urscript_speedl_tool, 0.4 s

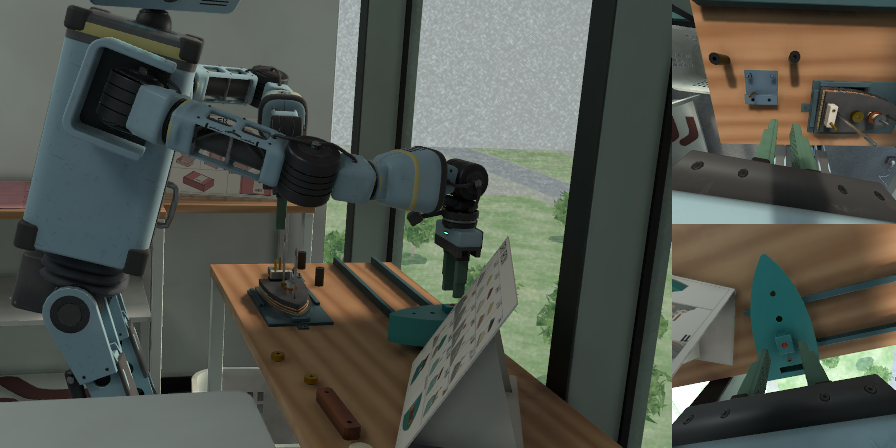R 252 473 1654, 0 100 0, -28 0 96, 40. L -97 450 2021, 0 100 -1, 7 -1 -100, 18. Base. Camera 1394, 1 21 98, 100 -6 0

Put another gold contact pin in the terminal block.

speedl(in_tool([0.000, 0.000, 0.000, 0.00, 0.00, 0.00]), a=5) # right
rq_move(163) # right
speedl(in_tool([0.018, -0.152, 0.122, 0.01, 0.01, -0.88]), a=5) # left
rq_move(213) # left
set_base([0.000, 0.000, 0.000])
